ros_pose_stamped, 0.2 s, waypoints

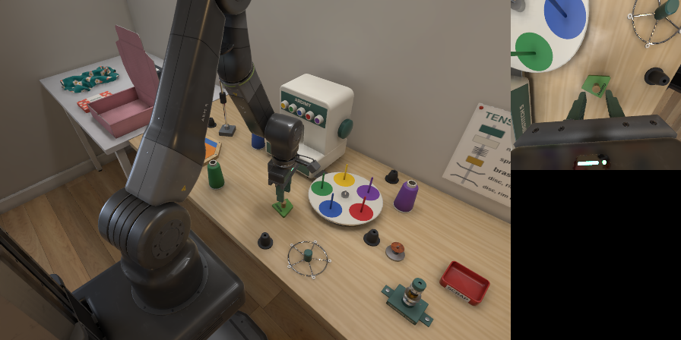R 456 27 69, 0 1 -100, -95 -30 0, 36. Base. Camera -7 -390 709, 49 57 -66, 73 -68 -5
pose: {position: {x: 0.4560, y: 0.0275, z: 0.0687}, orientation: {x: -0.807, y: 0.590, z: 0.002, w: 0.002}}
gripper: {position: 0.0358}
base: {forward: 0.0000, left: 0.0000, turn_left: 0.000}

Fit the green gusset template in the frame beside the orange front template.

pose: {position: {x: 0.4547, y: 0.0272, z: 0.0532}, orientation: {x: -0.807, y: 0.590, z: 0.003, w: 0.002}}
base: {forward: 0.0000, left: 0.0002, turn_left: 0.000}
